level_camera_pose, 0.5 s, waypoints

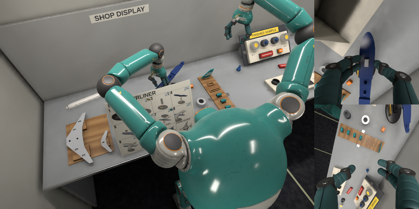R 377 570 841, 1 100 -1, -70 1 71, 52, tips 0 -35 146, 12 34 146, -12 34 146. L -10 784 725, 4 100 -3, -82 5 57, 29, tips 0 25 146, 12 -21 147, -12 -21 147. Base. Camera 930, -3 80 60, 100 3 0
R594643460501600499430501571052t500500500i500500500m500500500 L497696431504600497418505557029t500500500i500500500m500500500 B500500500

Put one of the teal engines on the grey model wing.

Rt500501499 L511688433504600497425505566028t500499500i500498500
